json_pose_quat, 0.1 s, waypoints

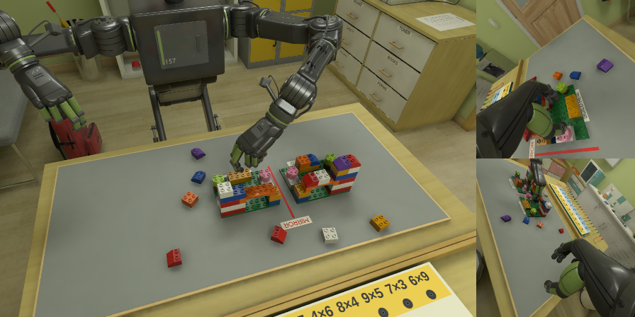R 378 -330 213, -2 0 -100, 81 58 -1, 48, tips 15 15 124, 24 78 126, 7 78 125, -10 40 66, -22 39 59. L 537 81 97, -2 0 -100, -20 98 0, 48, tips 15 -15 124, 24 -78 125, 6 -78 125, -10 -40 65, -22 -40 59. Base. Camera 1051 -123 673, -66 22 -71, 31 95 1
{"right": {"position": [0.378, -0.330, 0.213], "rotation": [0.007, -0.457, -0.890, 0.004], "gripper": 0.048, "thumb": [0.015, 0.015, 0.124], "index": [0.024, 0.078, 0.126], "middle": [0.007, 0.078, 0.125], "ring": [-0.010, 0.040, 0.066], "little": [-0.022, 0.039, 0.059]}, "left": {"position": [0.537, 0.081, 0.097], "rotation": [0.009, 0.101, -0.995, 0.001], "gripper": 0.048, "thumb": [0.015, -0.015, 0.124], "index": [0.024, -0.078, 0.125], "middle": [0.006, -0.078, 0.125], "ring": [-0.010, -0.040, 0.065], "little": [-0.022, -0.040, 0.059]}, "base": [0.000, 0.000, 0.000]}

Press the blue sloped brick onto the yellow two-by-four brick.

{"right": {"position": [0.378, -0.330, 0.212], "rotation": [0.009, -0.460, -0.888, 0.005], "middle": [0.007, 0.079, 0.125], "ring": [-0.010, 0.040, 0.065], "little": [-0.021, 0.040, 0.059]}, "left": {"position": [0.509, 0.017, 0.101], "rotation": [0.000, 0.257, -0.966, 0.001], "gripper": 0.047, "thumb": [0.015, -0.016, 0.124], "ring": [-0.010, -0.040, 0.066], "little": [-0.021, -0.039, 0.060]}}
